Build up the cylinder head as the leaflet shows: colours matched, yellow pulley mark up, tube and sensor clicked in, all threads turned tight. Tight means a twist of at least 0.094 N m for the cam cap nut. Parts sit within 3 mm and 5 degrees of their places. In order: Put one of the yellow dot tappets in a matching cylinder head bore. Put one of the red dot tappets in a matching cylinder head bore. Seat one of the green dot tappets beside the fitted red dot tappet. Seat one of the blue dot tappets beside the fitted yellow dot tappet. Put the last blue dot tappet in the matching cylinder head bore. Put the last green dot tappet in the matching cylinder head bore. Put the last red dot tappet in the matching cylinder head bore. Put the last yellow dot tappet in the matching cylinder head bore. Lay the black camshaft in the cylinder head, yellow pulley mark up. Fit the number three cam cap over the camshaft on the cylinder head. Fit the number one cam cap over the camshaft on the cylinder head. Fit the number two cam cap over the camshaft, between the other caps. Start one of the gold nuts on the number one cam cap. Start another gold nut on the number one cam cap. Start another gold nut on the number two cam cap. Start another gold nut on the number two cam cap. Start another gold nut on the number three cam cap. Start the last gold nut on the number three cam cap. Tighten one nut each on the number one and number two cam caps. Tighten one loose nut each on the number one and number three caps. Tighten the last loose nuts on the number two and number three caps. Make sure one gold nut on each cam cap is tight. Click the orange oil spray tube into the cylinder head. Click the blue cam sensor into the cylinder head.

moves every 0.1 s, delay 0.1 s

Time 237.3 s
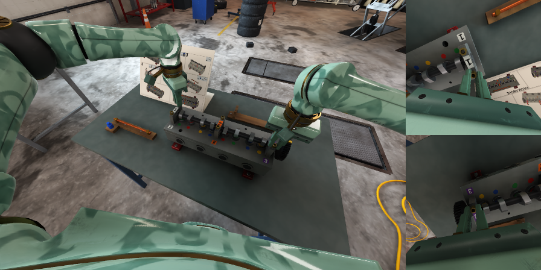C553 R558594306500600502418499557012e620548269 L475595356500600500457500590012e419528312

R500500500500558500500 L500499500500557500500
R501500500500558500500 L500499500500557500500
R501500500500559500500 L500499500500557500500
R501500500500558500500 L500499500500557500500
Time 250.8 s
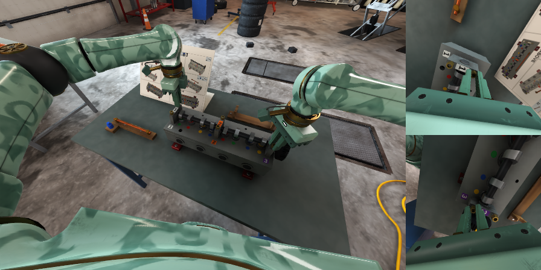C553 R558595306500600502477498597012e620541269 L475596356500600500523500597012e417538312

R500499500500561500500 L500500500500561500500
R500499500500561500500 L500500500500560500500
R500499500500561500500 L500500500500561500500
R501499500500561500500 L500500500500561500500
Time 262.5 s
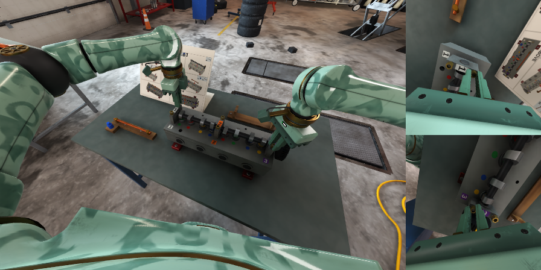C553 R558596306500600502485498599012e620543269 L475596356501600500534500594012e417538312

R500499500500558500500 L499500500500558501500
R501499500500557500500 L499500500500558500500
R501499500500557500500 L500500500500559500500
R501499500500558500500 L500500501500559500500
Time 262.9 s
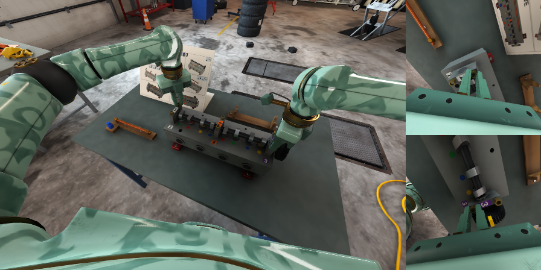C553 R558596306500600502562498578012e620537269 L475596356500600499593500538012e417544312

R501499500500558500500 L500500501500559500500
R501499500500554500500 L500500501500554500500
R500499501500535500500 L500500500501535500500
L500500499500515500500
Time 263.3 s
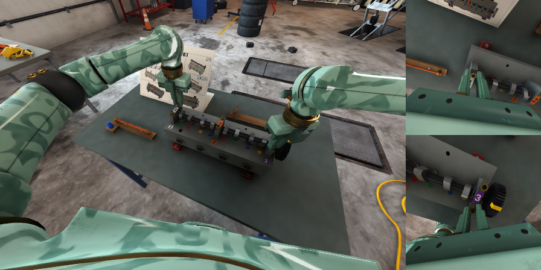C553 R558596306500600502599500513014e620532269 L476596356500600499592500461014e419549312

hold
hold
R501500500500500500512 L500500499500500500512
hold
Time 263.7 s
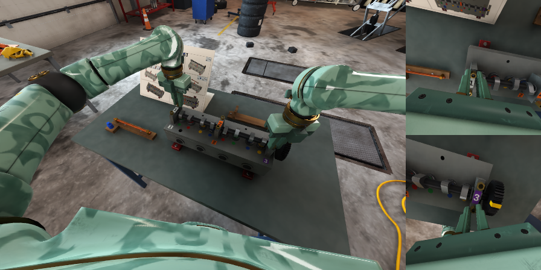C553 R558596306500600502600500508014e620531270 L475596356500600499590500456014e419550312

hold
hold
R500498499 L500498500
R500491499 L501491499
R500484500500498500500 L503484497500498500500
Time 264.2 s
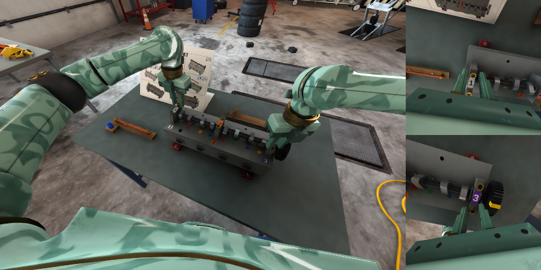C553 R558596306500600502600500508026e620531269 L475596356500600499590500456026e418550312

R500480501500489500500 L507482493501485500500
R501482502500477500500e499498500 L512486490500470500500
R501488503500463500500e501505500 L517491486500457499500
R502496504500454500500e500513502 L520496484500450500500
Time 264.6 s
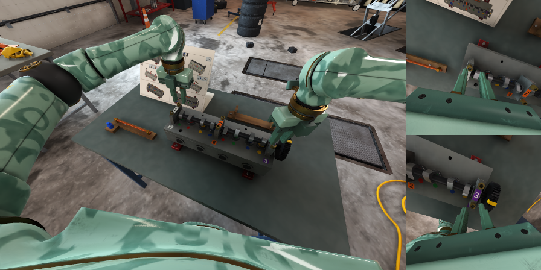C553 R558589307500600502597500523026e620528269 L478590354500600500597500476026e419544313

R502499505500450500500 L522499482500448500500
R503500506501449500497 L522499481500447500500
R503500506501449500500 L522499481500447499500
R502500505500449499500 L522499481500447499500
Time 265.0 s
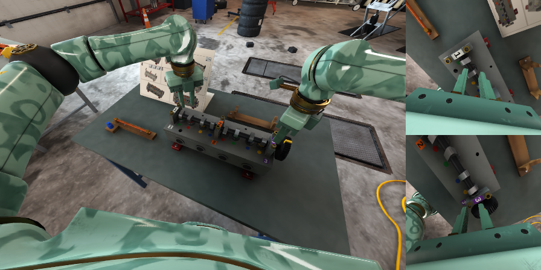C553 R559587309500600502560499580023e620534269 L487590347500600500589500547026e422537314

R502499505500449499500 L522499482500447500500
R502499505500449500500 L522500482499447500500
R502500505500449500500 L522499481500447499500
R502500505501450500500 L522499481500448499500e519477499
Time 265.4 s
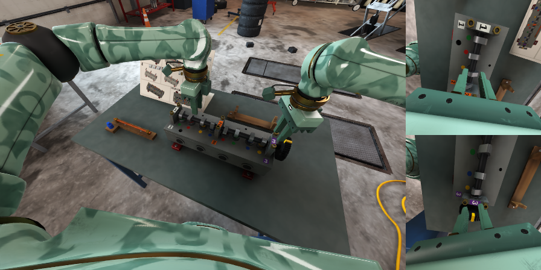C553 R560587311500600501491499600023e620539270 L496590339500600500531500595026e428530314

R502499506501449500500 L522499481500447500500
R503499506500449500500 L522499482499447500500
R503500505500449500500 L522499482500448499500
R502500505500449500500 L521499483500449499500
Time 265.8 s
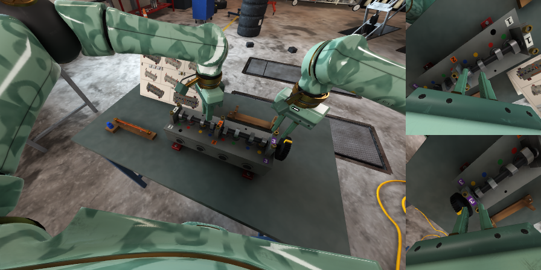C553 R561587314500600502427499568023e618544271 L505589331500600500458500591026e436520313

R501500505501448500500e495518502 L517500485500455499500
R502500505501449500500e494519502 L513502488500465500500
R502500505500450500500 L508506492500478500500
R502500505500453500500 L505508496499490500500
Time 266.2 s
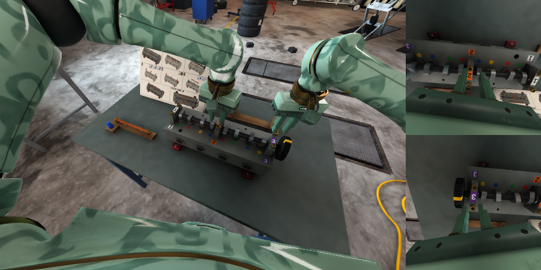C553 R562587316500600502400500501023e617552272 L513590325500600500412500547026e445513311

R501502505501458500500 L502506498
R501504503501467500500e498508500
R501508502500481500500e499506499
R500511501500493500500
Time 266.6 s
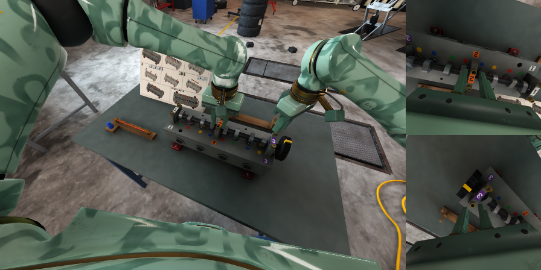C553 R563588318500600502417501444023e615556272 L514593324500600499408500539026e447513311

R499508500
hold
hold
hold
hold
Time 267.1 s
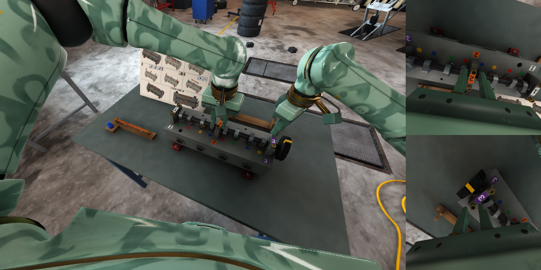C553 R563592319500600502421501439023e615559272 L514593324500600499408500539026e447513311

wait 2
L499503499
L499506499
L499507499
L499505499
L500503499
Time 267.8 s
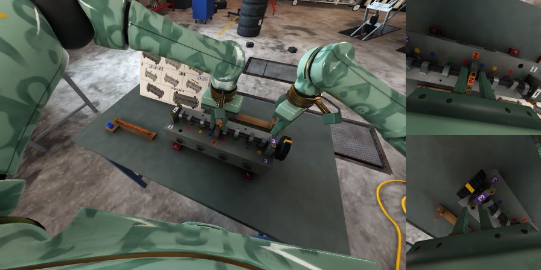C553 R563592319500600502421501439023e615559272 L514595324500600499408500539026e447515312

L500501500501499500474
hold
L500499499500500500500
L500499499
